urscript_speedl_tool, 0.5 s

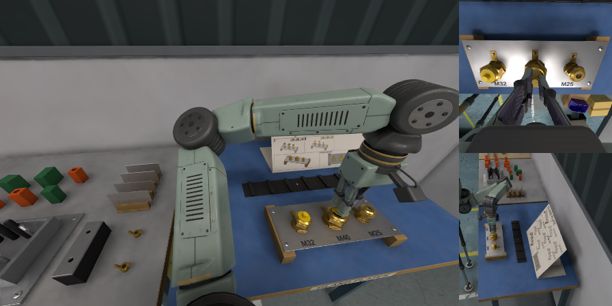R 283 325 233, 0 100 0, 99 0 13, 10. Base. Camera 1323, 0 58 81, 100 0 0

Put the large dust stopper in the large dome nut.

speedl(in_tool([0.000, 0.001, 0.018, 0.00, 0.00, 0.00]), a=5)
rq_move(236)
set_base([0.000, 0.000, 0.000])
